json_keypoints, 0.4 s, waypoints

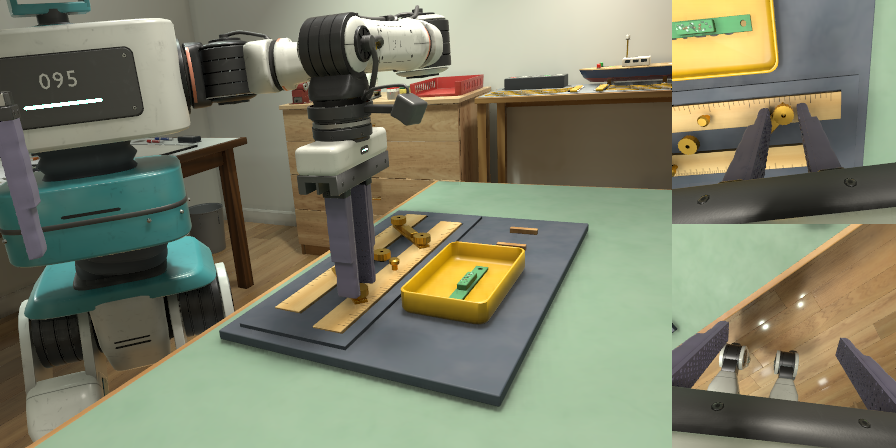R 484 -66 170, 0 0 -100, 0 -100 0, 128. L 434 309 49, 0 0 -100, 71 -71 0, 32. Base. Camera 1011 135 307, -92 25 -30, 29 95 -10
{"right": {"points": [484.2, -66.5, 289.6, 484.2, 7.5, 169.6, 484.2, -140.5, 169.5]}, "left": {"points": [433.3, 308.7, 169.0, 451.8, 290.7, 49.0, 415.4, 327.1, 49.0]}, "base": [0.0, 0.0, 0.000]}

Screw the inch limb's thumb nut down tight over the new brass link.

{"right": {"points": [484.2, -66.7, 289.7, 484.2, 7.4, 169.8, 484.1, -140.6, 169.7]}, "left": {"points": [433.5, 309.1, 166.7, 458.8, 312.5, 46.6, 407.8, 305.2, 46.7]}, "base": [-0.1, 0.0, 0.000]}
